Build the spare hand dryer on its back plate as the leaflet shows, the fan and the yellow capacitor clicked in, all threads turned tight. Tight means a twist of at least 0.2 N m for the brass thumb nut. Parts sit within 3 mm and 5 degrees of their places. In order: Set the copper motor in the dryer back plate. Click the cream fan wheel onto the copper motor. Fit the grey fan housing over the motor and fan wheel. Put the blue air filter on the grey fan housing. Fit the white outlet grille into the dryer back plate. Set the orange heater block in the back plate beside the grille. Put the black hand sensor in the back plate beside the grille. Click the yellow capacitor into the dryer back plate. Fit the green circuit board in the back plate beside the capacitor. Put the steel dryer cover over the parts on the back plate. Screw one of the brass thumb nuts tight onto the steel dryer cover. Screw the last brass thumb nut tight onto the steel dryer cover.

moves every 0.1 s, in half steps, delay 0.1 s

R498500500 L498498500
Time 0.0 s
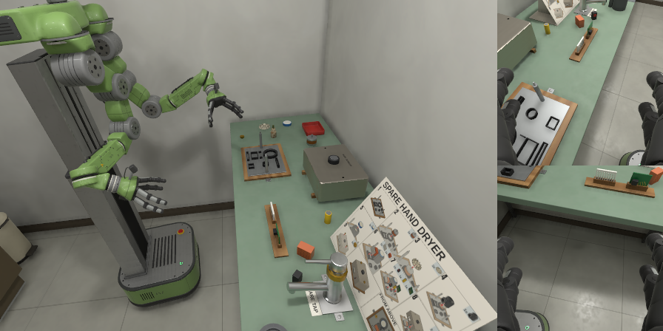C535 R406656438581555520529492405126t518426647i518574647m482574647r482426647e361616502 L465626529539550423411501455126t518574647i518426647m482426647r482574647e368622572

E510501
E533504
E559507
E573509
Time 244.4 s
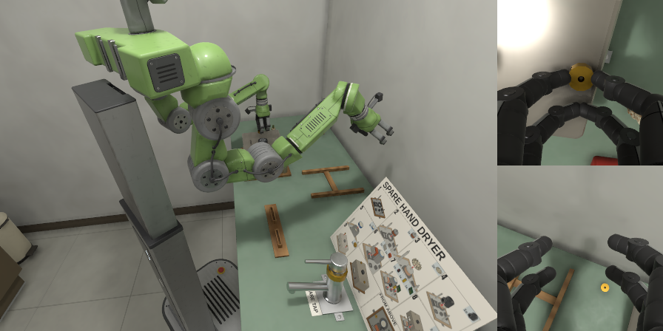C535 R604619460562571533547500412054t518465647i518535646m482535646r482465647e502612417 L507667572500600500479500598018t519517645i518484646m482496643r482505643e450605520

L499496494500540500500i501550463
L499496494500542500500i501550463
L499496494501540498500i501550462
L499496494501532498500
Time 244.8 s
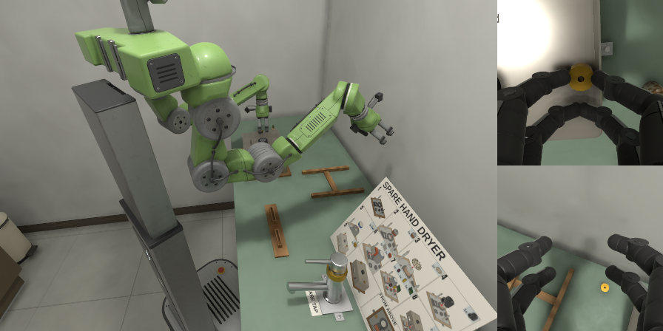C535 R604619460562571533547500412054t518465647i518535646m482535646r482465647e502612417 L507667571500600500512500599018t519517645i518483646m482496643r482505643e450607519

L498496496500524500500
L500496497500514500500
hold
hold
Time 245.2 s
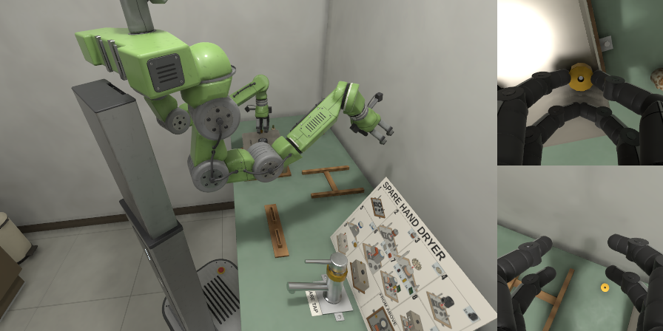C535 R604619460562571533547500412054t518465647i518535646m482535646r482465647e502612417 L507667570500600500523500597018t518517645i518483646m482496643r482505643e449608518

L500496497500516500500
L498496496502532501500
L498496493502540501500
L498496493501542498500
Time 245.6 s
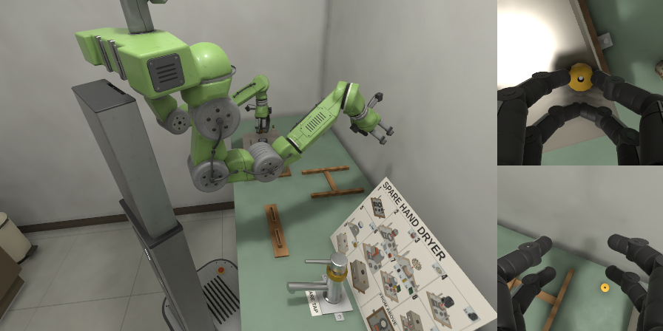C535 R604619460562571533547500412054t518465647i518535646m482535646r482465647e502612417 L507667569500600500537500593018t518517645i518483646m482496643r482505643e449608518

L497496495501542498500
L497496495500540500500
L497496495500532500500
L497496497500524500500
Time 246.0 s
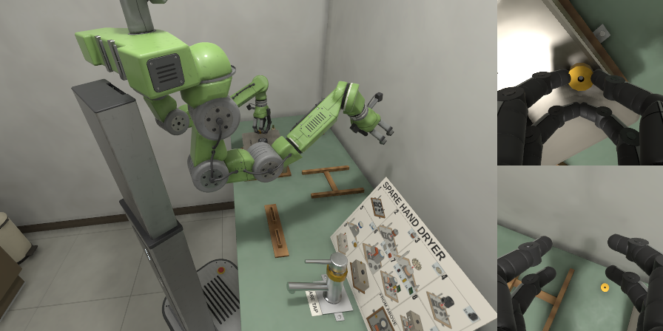C535 R604619460562571533547500412054t518465647i518535646m482535646r482465647e502612417 L506667568500600500562500579018t519517645i518483646m482496643r482505643e449610517

L497496497501516498500
hold
hold
L498496499502516501500i501550462
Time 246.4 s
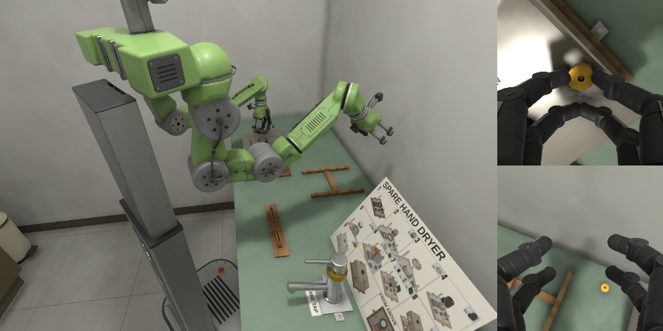C535 R604619460562571533547500412054t518465647i518535646m482535646r482465647e502612417 L506667568501600500568500573018t520517645i518484646m482496643r482505643e448611517

L497496497502530501500i501550462
L497496497500526500500i501550462
Li501550462
Li502550462
